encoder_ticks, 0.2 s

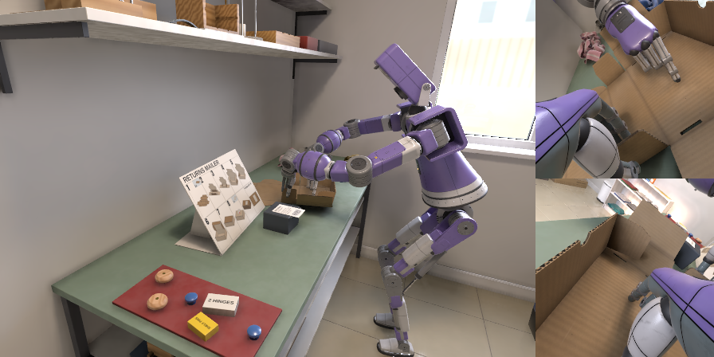R joints 99 34 -96 82 109 -46 -56, 502 -40 812, 1 1 -100, -1 100 1, 75, tips 15 -16 121, 15 106 124, 6 44 74, -10 40 66. L joints 86 26 -53 59 86 -71 -68, 615 115 854, 11 2 -99, -9 100 1, 27, tips 15 -26 124, 21 -68 125, 4 -68 125, -13 -69 121. Torso joints 423. Base. Camera 431 1452 1410, 20 -92 -34, -98 -22 2
3172,2432,954,2985,3286,1522,1407,75,15,-16,121,15,106,124,6,44,74,-10,40,66,3024,2343,1443,2720,3025,1240,1273,27,15,-26,124,21,-68,125,4,-68,125,-13,-69,121,423,0,0,2048

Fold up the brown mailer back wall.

3152,2424,952,2962,3289,1525,1383,60,13,-6,123,16,91,127,6,44,74,-10,40,65,3027,2339,1443,2710,3026,1239,1268,24,15,-29,124,21,-64,125,4,-64,125,-13,-65,121,422,0,0,2048
